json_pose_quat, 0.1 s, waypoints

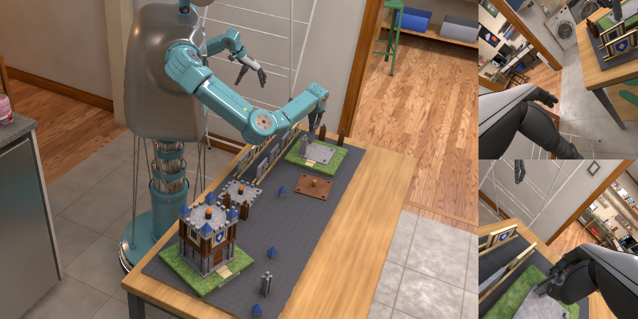R 559 -90 111, 0 2 -100, 52 85 2, 16, tips 15 32 124, 23 64 125, 6 63 125. L 353 284 107, -4 0 -100, -100 0 4, 96, tips 15 12 123, 21 -106 124, 4 -106 125. Base. Camera 52 -1659 1059, 12 81 -57, 99 -9 7
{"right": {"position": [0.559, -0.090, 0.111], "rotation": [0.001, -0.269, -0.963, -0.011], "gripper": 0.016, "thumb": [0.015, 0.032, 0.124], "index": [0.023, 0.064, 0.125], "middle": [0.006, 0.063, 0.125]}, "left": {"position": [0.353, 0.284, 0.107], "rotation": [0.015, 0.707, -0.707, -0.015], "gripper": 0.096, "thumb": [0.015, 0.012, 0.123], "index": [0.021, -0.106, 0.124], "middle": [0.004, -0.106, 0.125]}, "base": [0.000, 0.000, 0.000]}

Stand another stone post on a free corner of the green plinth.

{"right": {"position": [0.559, -0.089, 0.104], "rotation": [0.003, -0.270, -0.963, -0.012], "gripper": 0.001, "thumb": [0.016, 0.044, 0.121], "index": [0.023, 0.059, 0.124], "middle": [0.006, 0.057, 0.123]}, "left": {"position": [0.353, 0.284, 0.108]}}
